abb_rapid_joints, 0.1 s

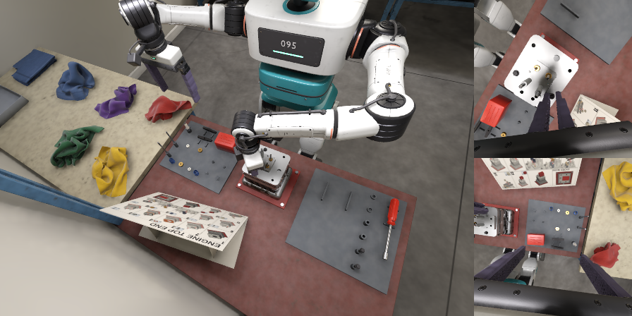R joints 114 59 -81 108 -68 114 -125, 383 -285 358, 0 0 -100, 0 -100 0, 128. L joints 100 13 -100 86 100 -83 24, 467 18 172, 1 1 -100, 74 68 1, 14. Torso joints 379. Base. Camera 724 209 866, -35 -34 -88, -47 87 -15
T_ROB_R: MoveAbsJ [114.0,59.0,-80.9,107.8,-67.6,113.6,-125.4], vmax, fine, tool0;
T_ROB_R: g_MoveTo 128.0;
T_ROB_L: MoveAbsJ [100.0,13.2,-100.3,86.4,99.8,-83.0,24.5], vmax, fine, tool0;
T_ROB_L: g_MoveTo 14.0;
Set_torso [379.4];
Set_base [0.0,0.0,0.0];

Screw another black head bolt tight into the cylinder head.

T_ROB_R: MoveAbsJ [114.0,58.9,-80.9,107.8,-67.6,113.6,-125.3], vmax, fine, tool0;
T_ROB_L: MoveAbsJ [101.3,12.9,-102.4,86.7,101.5,-80.9,53.9], vmax, fine, tool0;
T_ROB_L: g_MoveTo 14.9;
